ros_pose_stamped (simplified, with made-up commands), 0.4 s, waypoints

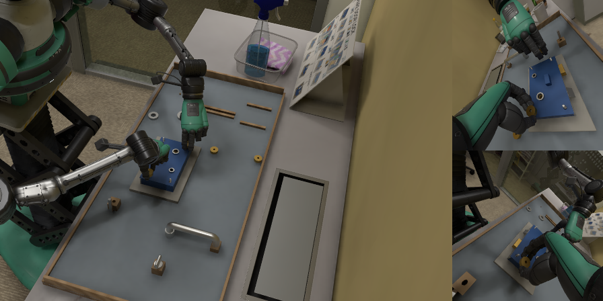R 406 -93 842, 1 -1 -100, -17 98 -1, 16, tips 16 28 124, 24 58 126, 7 60 126, -9 41 57, -21 40 52. L 465 65 820, 1 0 -100, -37 93 0, 16, tips 16 -29 124, 24 -61 126, 7 -58 125, -10 -43 56, -22 -41 51. Base. Camera 766 -883 1838, -13 68 -72, 96 27 8
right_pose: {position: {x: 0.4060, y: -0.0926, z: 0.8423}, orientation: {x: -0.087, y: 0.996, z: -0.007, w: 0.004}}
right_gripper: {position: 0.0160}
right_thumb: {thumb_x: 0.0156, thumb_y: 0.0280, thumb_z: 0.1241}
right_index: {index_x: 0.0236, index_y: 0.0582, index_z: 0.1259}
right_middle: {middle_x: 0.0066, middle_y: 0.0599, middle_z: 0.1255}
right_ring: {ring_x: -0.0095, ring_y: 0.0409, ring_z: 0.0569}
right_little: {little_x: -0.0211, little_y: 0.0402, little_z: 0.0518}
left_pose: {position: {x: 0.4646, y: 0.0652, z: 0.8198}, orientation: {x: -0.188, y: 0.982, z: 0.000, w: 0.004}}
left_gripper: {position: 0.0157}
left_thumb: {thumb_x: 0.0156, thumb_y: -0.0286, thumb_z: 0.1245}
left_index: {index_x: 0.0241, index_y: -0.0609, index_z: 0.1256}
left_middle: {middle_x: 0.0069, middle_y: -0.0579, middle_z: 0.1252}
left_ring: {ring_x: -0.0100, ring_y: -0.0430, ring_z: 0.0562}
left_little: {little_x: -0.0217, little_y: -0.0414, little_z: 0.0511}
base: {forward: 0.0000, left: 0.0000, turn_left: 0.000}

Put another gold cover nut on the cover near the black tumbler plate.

right_pose: {position: {x: 0.3896, y: -0.0774, z: 0.8367}, orientation: {x: -0.135, y: 0.991, z: -0.006, w: 0.004}}
right_gripper: {position: 0.0010}
right_thumb: {thumb_x: 0.0170, thumb_y: 0.0447, thumb_z: 0.1190}
right_index: {index_x: 0.0217, index_y: 0.0484, index_z: 0.1225}
right_middle: {middle_x: 0.0060, middle_y: 0.0513, middle_z: 0.1220}
right_ring: {ring_x: -0.0103, ring_y: 0.0426, ring_z: 0.0559}
right_little: {little_x: -0.0213, little_y: 0.0415, little_z: 0.0512}
left_pose: {position: {x: 0.4647, y: 0.0653, z: 0.8195}, orientation: {x: -0.188, y: 0.982, z: 0.001, w: 0.004}}
left_gripper: {position: 0.0008}
left_thumb: {thumb_x: 0.0151, thumb_y: -0.0447, thumb_z: 0.1196}
left_index: {index_x: 0.0224, index_y: -0.0531, index_z: 0.1229}
left_middle: {middle_x: 0.0057, middle_y: -0.0501, middle_z: 0.1218}
left_ring: {ring_x: -0.0102, ring_y: -0.0425, ring_z: 0.0557}
left_little: {little_x: -0.0211, little_y: -0.0405, little_z: 0.0518}
base: {forward: 0.0000, left: -0.0001, turn_left: 0.000}
